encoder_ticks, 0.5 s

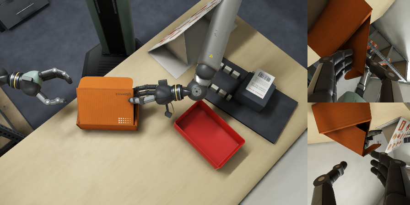R joints 74 48 -115 94 9 36 -20, 532 -32 998, 6 97 -23, -99 9 12, 59, tips 0 -39 145, 23 38 146, 0 38 146, -23 38 146. L joints 70 59 -117 79 13 59 -81, 531 219 952, 9 -97 -24, 64 -13 75, 32, tips 0 26 145, 23 -23 146, 0 -24 147, -23 -25 146. Torso joints 820. Base. Camera 878 316 1838, -35 -3 -94, -6 100 -1
2893,2596,742,3117,2149,2457,1820,59,0,-39,145,23,38,146,0,38,146,-23,38,146,2841,2720,716,2944,2199,2723,1130,32,0,26,145,23,-23,146,0,-24,147,-23,-25,146,820,0,0,2048

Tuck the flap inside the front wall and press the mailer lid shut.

2889,2606,770,3180,2123,2365,1999,71,0,-45,145,23,42,146,0,43,146,-23,43,146,2839,2719,717,2941,2201,2722,1130,32,0,25,144,23,-23,146,0,-24,147,-23,-24,146,822,0,0,2048
